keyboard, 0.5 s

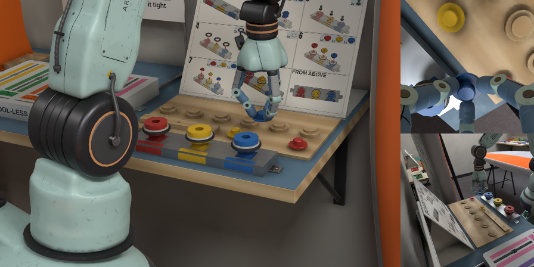R 101 492 1207, 0 100 0, 99 0 -10, 23, tips 0 -19 146, 17 10 146, -17 9 147. Camera 1431, -2 41 91, 100 4 0

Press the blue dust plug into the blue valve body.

> a33 f3 s49 x15
